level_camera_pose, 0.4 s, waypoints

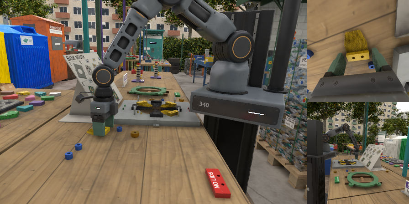R -166 280 665, -1 100 0, 17 0 99, 70. Base. Camera 302, 1 26 97, 100 -3 0
R459570416499600500517500599070 B500500500

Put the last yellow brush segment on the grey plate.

R458572417498600500517500599046
